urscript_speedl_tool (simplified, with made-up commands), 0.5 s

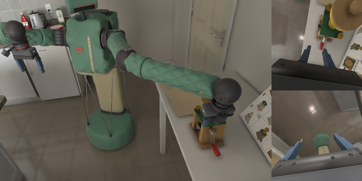R -574 463 884, 0 100 0, -97 0 25, 110. L 265 603 577, -3 97 26, 99 0 11, 40. Base. Camera 824, -5 58 81, 100 8 0

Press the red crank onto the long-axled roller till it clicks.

right: speedl(in_tool([0.001, -0.001, 0.000, 0.00, 0.00, 0.00]), a=5)
right: rq_move(0)
left: speedl(in_tool([-0.046, -0.087, -0.068, 0.00, 0.00, 0.00]), a=5)
left: rq_move(162)
set_base([0.000, 0.000, 0.000])
